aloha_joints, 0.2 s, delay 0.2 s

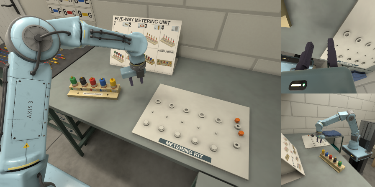R joints -21 39 -41 90 11 67 95, 622 -52 120, 9 -2 -100, 61 -79 7, 36. Torso joints 446. Base. Camera 118 -313 599, 63 33 -70, 42 -91 -5
[-0.363, 0.684, -0.719, 1.565, 0.200, 1.169, 1.665, 0.50, 0.446, 0.000, 0.000, 0.000]

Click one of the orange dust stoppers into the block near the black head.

[-0.181, 0.704, -0.744, 1.536, 0.276, 1.153, 1.638, 0.50, 0.446, 0.000, 0.000, 0.000]
